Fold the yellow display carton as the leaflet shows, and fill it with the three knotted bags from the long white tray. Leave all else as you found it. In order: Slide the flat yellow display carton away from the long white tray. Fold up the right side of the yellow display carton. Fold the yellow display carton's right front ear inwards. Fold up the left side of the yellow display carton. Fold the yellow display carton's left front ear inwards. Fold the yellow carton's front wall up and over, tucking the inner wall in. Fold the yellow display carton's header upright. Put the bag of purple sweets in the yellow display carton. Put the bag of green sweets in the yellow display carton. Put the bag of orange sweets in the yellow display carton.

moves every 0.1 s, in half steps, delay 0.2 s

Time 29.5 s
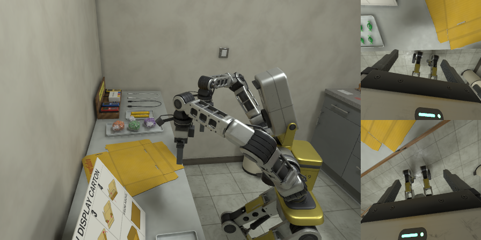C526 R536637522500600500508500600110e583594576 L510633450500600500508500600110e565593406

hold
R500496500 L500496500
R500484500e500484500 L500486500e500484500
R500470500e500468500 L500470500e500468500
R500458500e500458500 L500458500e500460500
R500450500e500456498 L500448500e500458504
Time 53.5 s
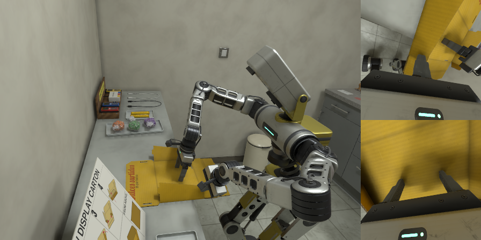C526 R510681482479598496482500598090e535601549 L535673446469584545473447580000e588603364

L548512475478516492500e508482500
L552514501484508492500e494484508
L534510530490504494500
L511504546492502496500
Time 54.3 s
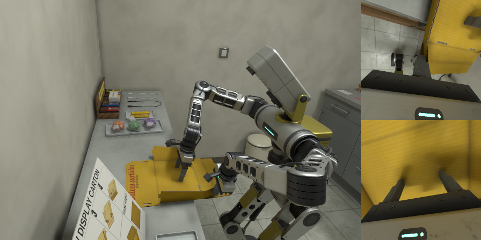C526 R510681482479598496482500598090e535601549 L547675446482595526483471594000e582596369

L442500515496502496500
L440500501496500496500e478500526
L446502485496500498500
L454502475496500498500
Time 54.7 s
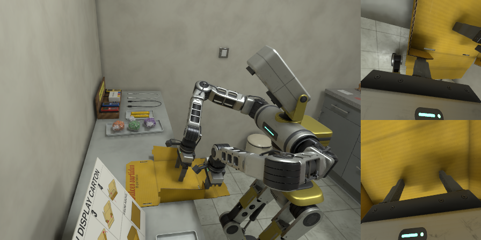C526 R510681482479598496482500598090e535601549 L537675453486597522483476595000e572596379

L470502474
L486500484498500500500
L508502506
L530502526
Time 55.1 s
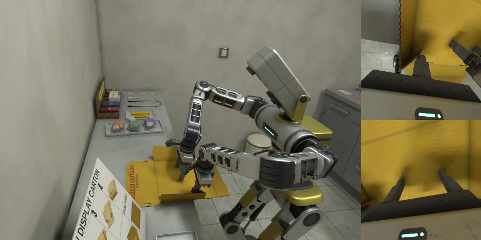C526 R510681482479598496482500598090e535601549 L528675449488597519482479596000e571597381

L554502525
R500512502 L568502511504500500500
R500484502 L566502487518494498500e545504445
R496450504500500498500 L558500467534490498500e577524415
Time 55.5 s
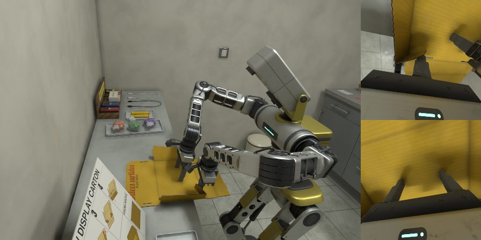C526 R510681482479598496482500598090e535601549 L534675452487597519482479596000e571595381

R476412518502500492500 L551498453542488498500
R454402537504500484516 L549502449542488498500
R443428557506500480500 L550506455542488498500
R441460571506500480504 L554512467542488498500
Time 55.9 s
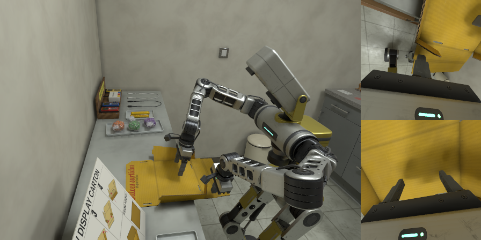C526 R508671483482598497482500598090e537596552 L548675446487591538476460588000e587600365

R447486581506500482500 L544532490546490499500
R455510583504500486500e504512524 L530552512546494501500
R473554558 L514556524530496502500
R488592528 L502548532510500504500
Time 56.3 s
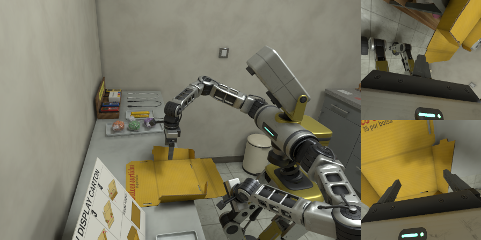C526 R497660496495600500482499598110e538596556 L557677439484577561469437571000e612614352

R498596508 L498532538502502504500
R500576502 L496516538500502502500
R500550498500500500500 L494500534500502502500e462504512
R500532498 L494492528498502502500e470498510
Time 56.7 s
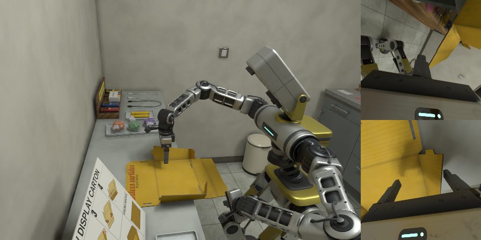C526 R492676506500600502482498598110e537604559 L560688446481564574470424558000e608620353

R502518490 L498494514e484498506
R506518480502500500460 Le496500502
R508518472504500500460
R508518478506500500469
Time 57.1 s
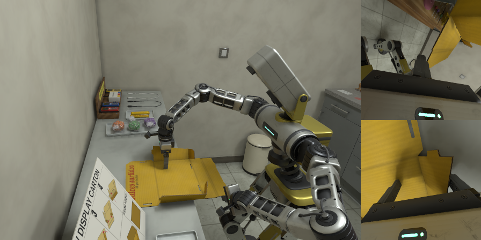C526 R492682506499600500482499598109e537607558 L559688452481564574471424559000e601620355

R506518492
hold
hold
hold
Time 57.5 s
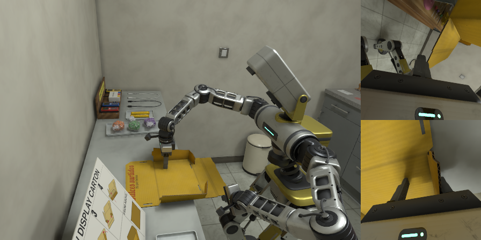C526 R493682501499600500482500598064e536607555 L559688452481564574471424559000e602620355

hold
L500478498496502502500
L500454496490504506515
L500448492486506510500
L496452490486508516522e516470496
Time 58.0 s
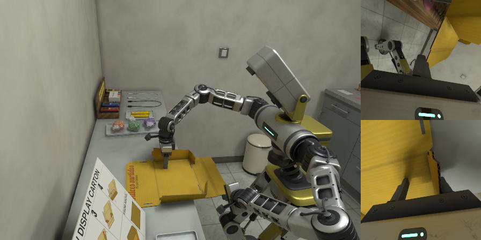C526 R493682501499600500482500598064e536607555 L559686452481565573472425560000e602619355

R504518498 L488456480482512524500e518472498
L474458474478514532534
L466462474480516532500
L462466480484518526518
